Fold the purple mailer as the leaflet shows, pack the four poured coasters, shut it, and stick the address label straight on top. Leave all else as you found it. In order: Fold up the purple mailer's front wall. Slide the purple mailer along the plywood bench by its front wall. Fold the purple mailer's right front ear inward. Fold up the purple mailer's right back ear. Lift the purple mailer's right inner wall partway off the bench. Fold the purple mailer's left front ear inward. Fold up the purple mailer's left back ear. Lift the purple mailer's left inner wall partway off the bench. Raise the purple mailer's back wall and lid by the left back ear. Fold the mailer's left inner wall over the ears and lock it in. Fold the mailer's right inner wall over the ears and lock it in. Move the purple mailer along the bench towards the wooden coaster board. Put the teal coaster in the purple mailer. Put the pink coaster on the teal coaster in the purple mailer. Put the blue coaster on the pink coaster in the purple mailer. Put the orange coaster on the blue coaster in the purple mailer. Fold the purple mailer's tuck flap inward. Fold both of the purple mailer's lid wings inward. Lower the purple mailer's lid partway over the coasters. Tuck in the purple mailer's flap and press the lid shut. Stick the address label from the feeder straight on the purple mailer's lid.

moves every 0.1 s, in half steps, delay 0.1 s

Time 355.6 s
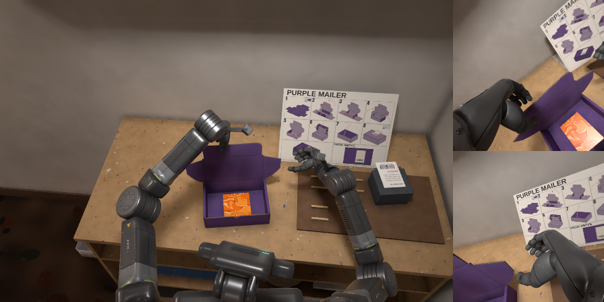C550 R542766454425557534542501591045t515514624i521576626m504571625r488573622l472574609e589779350 L482740453500600495486495401037t515479625i521428625m504427625r488427622l472425609e421726389

Rt500511500i500487500m500495500l500495500 Lt500494500i500505500m500505500r500505500l500505500
Rt500511500i500494500m500495500r500494500l500495500 Lt500494500i500505500m500505500r500505500l500505500
Rt500511500i500495500 Lt500494500i500505500m500505500r500505500l501505500
Rt500502499i500497499m500497499 Lt500494500i500505500m500505500r500505500l501505500
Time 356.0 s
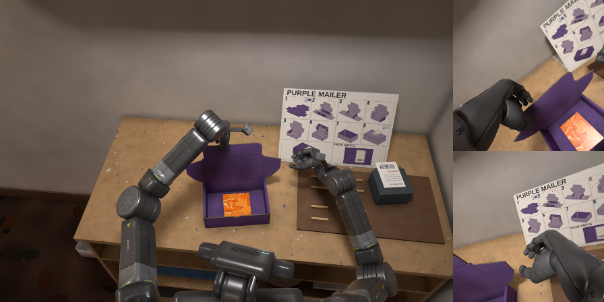C550 R542766454425557534542501591018t515529625i521563626m504562626r488562622l472563609e589779350 L482740453500600495486495401023t515472625i521434625m504433625r488433622l472431609e421726389

Rt499500500i500498500m500499500 Lt500495500i500505500m500505500r500505500l500505500
Rt500501500 Lt500494500i500505500m500505500r500505500l500505500
Rt500508498i500497499m500499499 Lt500494500i500505500m500505500r500505500l500505500
Rt500503500i500499500m500499500 Lt500494500i500506500m500505500r500505500l500505500
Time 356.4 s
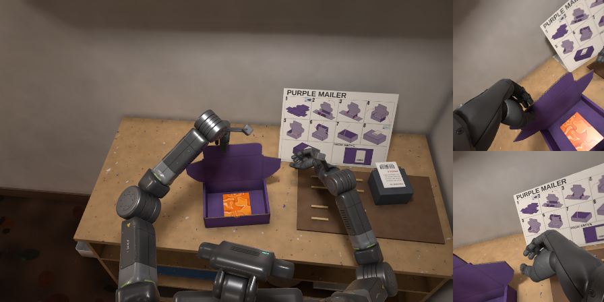C550 R542766454425557534542501591015t515530624i521561626m504561625r488561622l472562609e589779350 L482740453500600495486495401012t515466625i521439626m504439625r488439622l472437609e421726389

Rt500503500i500498500m500499500 Lt500494500i500506500m500505500r500505500l500505500
Rt500497501i500501500m500501500 Lt500494500i500506500m500505500r500505500l500505500
Rt500500501i500501500m500501500 Lt500498500i500505500m500505500r500505500l500505500
Lt500496499i500503499m500500499r500506500l500506500
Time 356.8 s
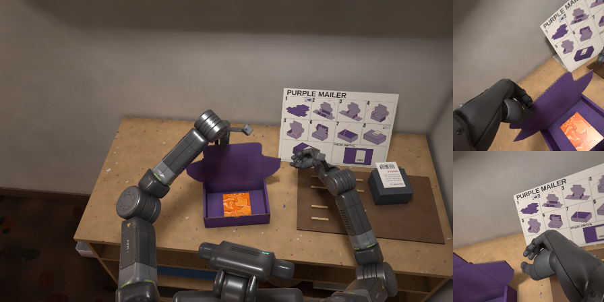C550 R542766454425557534542501591011t515533624i521559625m504560625r488561622l472562609e589779350 L482740453500600496486496401001t515461626i521444626m504445626r487445622l472444609e421726389

Lt500491497i500505498m500500499r500505500
Lt501486495i499507497m500501499
Lt501485494i499509496m500502499
Lr501503499
Lm500502499
hold
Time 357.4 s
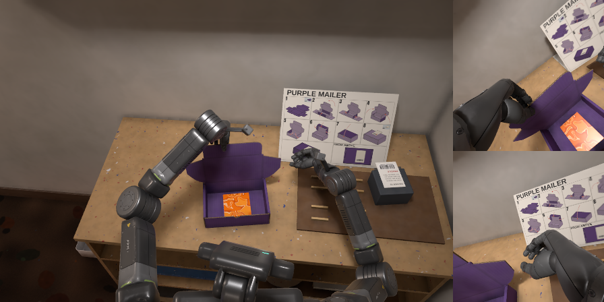C550 R542766454425557534542501591012t515534625i521560625m504561625r488561622l472562609e589779350 L482740453500600495486495401000t515459625i521445626m504446624r488450622l472449609e421726389

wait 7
L498496496506500499500
L497496493518500498500
L496498488531500496500
L496498483537500495500
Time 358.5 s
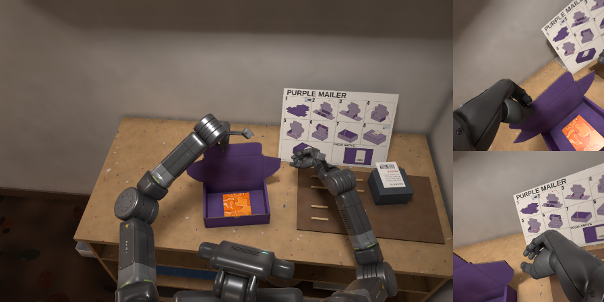C550 R542766454425557534542501591012t515534625i521560625m504561625r488561622l472562609e589779350 L482740453500600503485503401000t516459625i521445626m504447624r488450622l472449609e419728389

L496500481539500494500e454532487
L496502481539500494500e453532484
L497504479540500493500e456532483
L497508479540500493500e461540482
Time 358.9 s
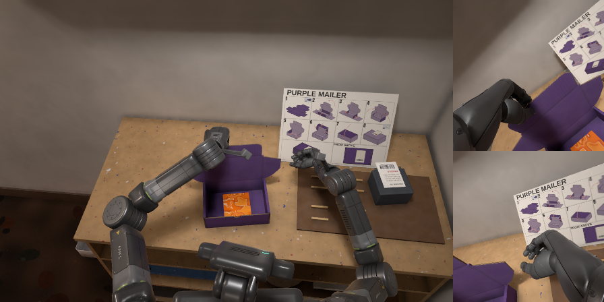C550 R542766454425557534542501591012t515534625i521560625m504561625r488561622l472562609e589779349 L482740450505594534486534407000t516459624i521445626m504446625r488450622l472448609e407736386

L498510477540500493500t501487496r500504498l501501500
L498516477540500493500
L498522477542500494500
L497528475539498494500
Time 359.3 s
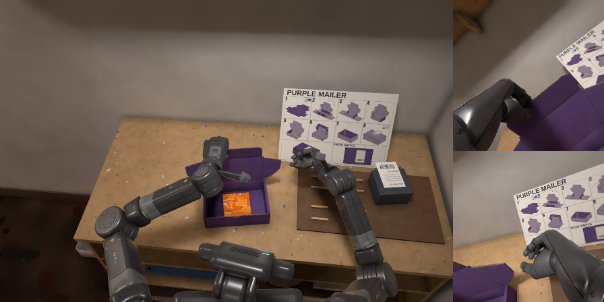C550 R542766453425557534542501591012t515534625i521560625m504561625r488561622l472562609e589779350 L482741447509582557488557419000t515459625i521444626m504446625r487449622l472447610e402742383

L497536475539498494500
L498544477538498493500t501489496r501506497l501504498e482560469
L498552482538498493500t501487495r501504498l501503499e484562466
L498558489538498493500e490564465
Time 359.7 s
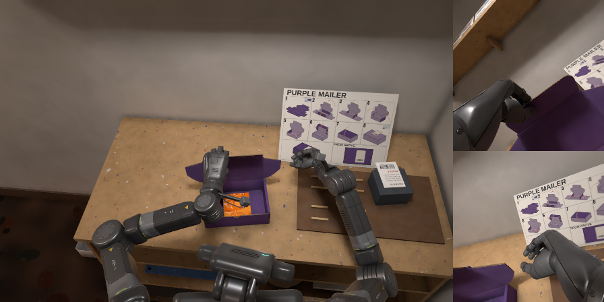C550 R542766453425557534541500591012t515534625i521560625m504561625r488561622l472562609e589778350 L482745441512559580491581442000t515457624i521444626m504445625r486448623l472448610e397755376

L497556493535498494500e493560467
L497538498521500497500
Li500509497l499500500
hold
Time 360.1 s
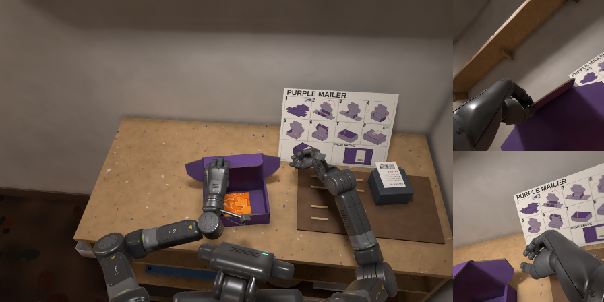C550 R542766454425557534542501591012t515534625i521560625m504561625r488561622l472562609e589779350 L482751440513545588493589456000t515458624i521445626m504445625r487447623l473449609e396762372

hold
L497506498488498500500t501488496i499507498r501504499
L497506493478498500500t501494498i499503499m500501499r500502499
L498514492473500501500t500500499i500499500m500499500r500500499
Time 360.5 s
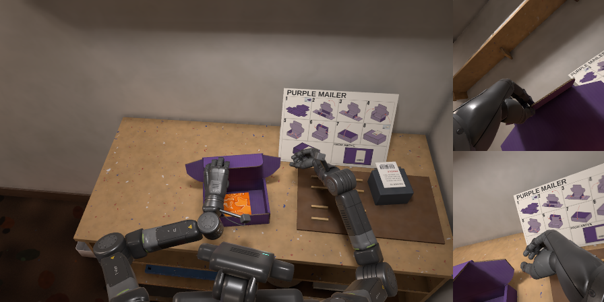C550 R542766454425557534542501591012t515534625i521560625m504561625r488561622l472562609e589779350 L482751439513548587493588453000t515459625i521445626m504445625r487447623l472449610e396762372

L497526493473500504500t500501500r500499500l500499500
L496534495473500504500t500501500i500498500m500498500r500498500l500498500
L496538500473498504500t500500499m500499500r500499500l500497500
L495542504480498501500t500500499i500498499m500499499r500498499l500496500
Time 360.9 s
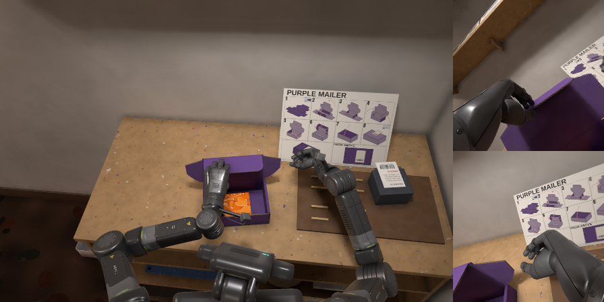C550 R542766453425557534542501591012t515534625i521560625m504561625r488561622l472562609e589779350 L482755437512561578490579439010t515465626i521441627m504440626r486442623l472447610e396761373

L495544508t500505498i500493499m500494499r500491498l500489500e498506496
L493546515t500507498i500490499m500493499r501491498l500487500
L494540520i500494500m500495499r502492498
L496528517t500503500i500499500m500498499r501498500l500494500
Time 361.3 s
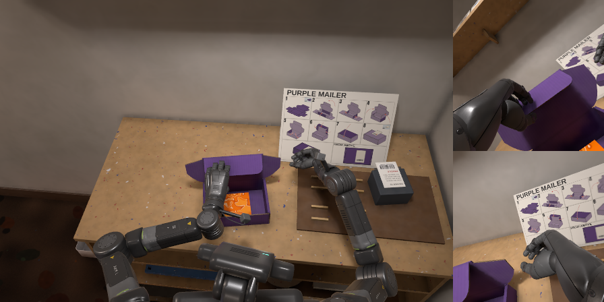C550 R542766454425557534542501591012t515534625i521560625m504561625r488561622l472562609e589779350 L481762439512566575490575435026t515472624i521433625m504429625r487433622l472435610e396762372

L497514505m500501499
L499482473t500499501m500503500r500502501
L499450440499500502500m500504500r500501500
L499424423504500500500t500499500r500501500e501480513
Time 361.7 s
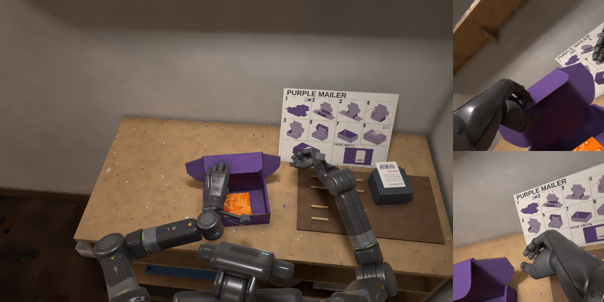C550 R542766454425557534542501591012t515534625i521560625m504561625r488561622l472562609e589779350 L481762437512566574491575435028t515474625i521433625m504428625r487433622l472431610e396763372

L495420427510500499500m500503500e498478511
L464448456513504499500m500502501e461480487
L430482483511508498500m500503501e414482449
L400512504508510498500m500502500e380480417
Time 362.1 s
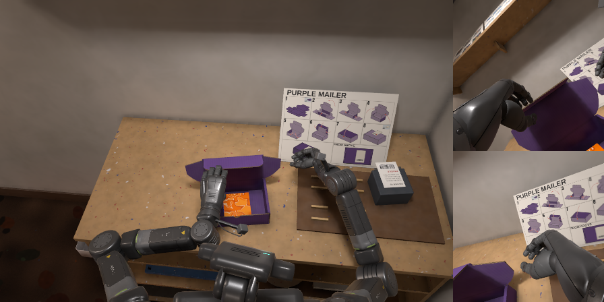C550 R543766454425557534542501591012t515534625i521560625m504561625r488561622l472562609e589779350 L478749425513561578490579440025t515473624i521433625m504432625r487433622l472431610e393759372

L388520511508514498500m500501500e379472396
L388526515508514498500e386466388
L394526517508512495500e407462393
L426520519495506485500
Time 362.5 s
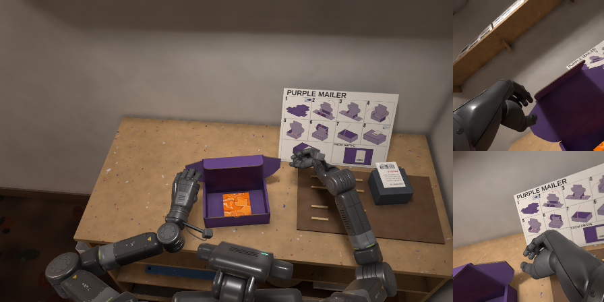C550 R542766454425557534541501591012t515534625i521560625m504561625r488561622l472562609e589779350 L456753428521556580486583446024t515473624i521433625m504434625r487433622l472431610e369754353

L458514521482500476500
L479508525476496470500
L481508526475494469500
L479508525475494469500
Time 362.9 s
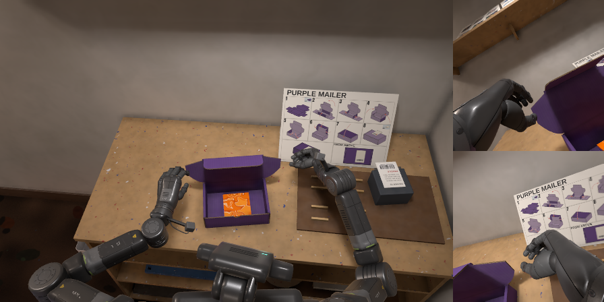C550 R542766454425557534542501591012t515534625i521560625m504561625r488561622l472562609e589779350 L448757433531560573499577437024t515473624i521433625m504434625r487433622l472431610e362750344

L478508524474492471500
L478508524474492471500
L479508525475494469500
L479510525476494470500
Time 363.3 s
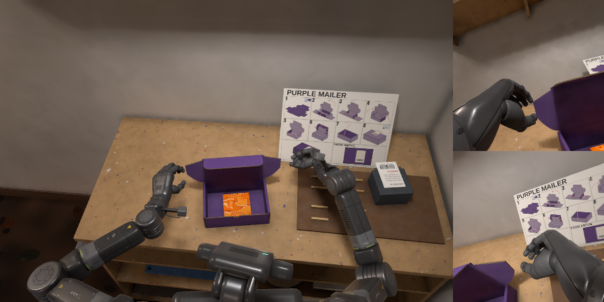C550 R542766454425557534542501591012t515534625i521560625m504561625r488561622l472562609e589779350 L444759437541566563517562424024t515473624i521433625m504434625r487433622l472431610e362749345

L479510525476494470500
L480508523475494469500
L478510524475494469500
L478510524475494472500e498484506
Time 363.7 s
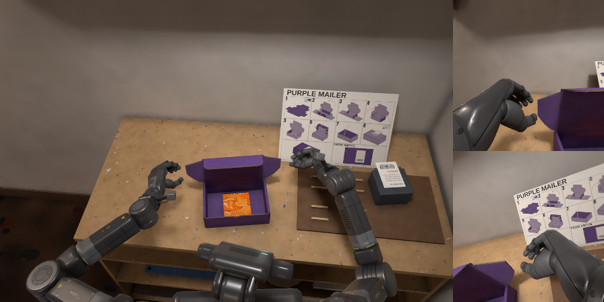C550 R542766454425557534542501591012t515534625i521560625m504561625r488561622l472562609e589779350 L440762442553566553532543415024t515473624i521433625m504433625r487433622l472431610e362748345

L478510524474494471500
L478510524474494471500
L479512522475494469500
L480512523476494470500
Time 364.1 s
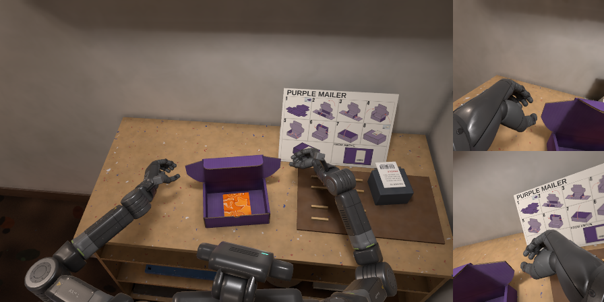C550 R542766454425557534542501591012t515534625i521560625m504561625r488561622l472562609e589779350 L436764447564563544542519411024t515473624i521433625m504433625r487433622l472431610e362745346

L481510521477494473500
L487504513485496483500
hold
hold
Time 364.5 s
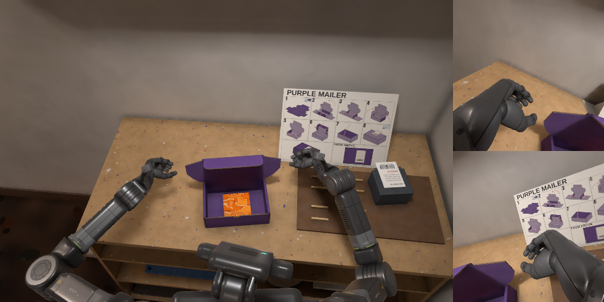C550 R542766454425558534542501591012t515534625i521560625m504561625r488561622l472562609e589779350 L433766451573557538546500411024t515473624i521433625m504433625r487433622l472431610e362744348

hold
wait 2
R503498499 L504500498
hold
L504498498
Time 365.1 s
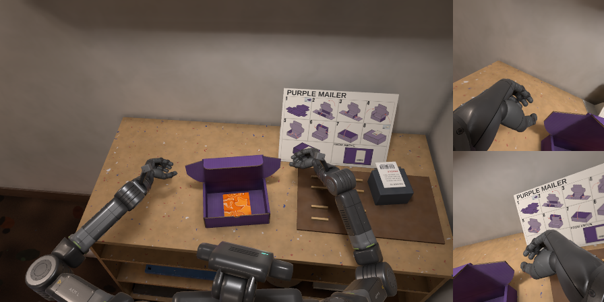C550 R542766454425558534542501591012t515534625i521560625m504561625r488561622l472562609e589779350 L434766451573558538546500411024t515473624i521433625m504434625r487433622l472431610e362744348

R501498498
hold
hold
R481498497t500495499i500505500m500505500r500504500l500505500 L522498500t500506500i500495500m500494500r500494500l500494500
R460498496503500499500t500489499i500511500m500510500r500510500l500510500 L542498498i500494500
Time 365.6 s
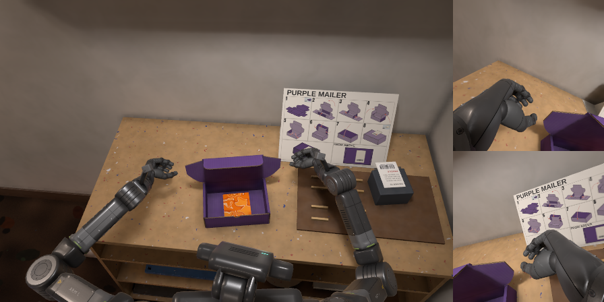C550 R542766454425558534542501591012t515533625i521560625m504561625r488561622l472563609e589779350 L434766451572558538546500411025t515473624i521433625m504433625r487433622l472431610e363744348

R447498494t500489500i500511500m500511500r500510500l500511500 L556498498
R448498495m500507500r500507500 L553498499503500499500
R447496494 L555496500e524514530
R451496495502500501500 L552496498e523510527
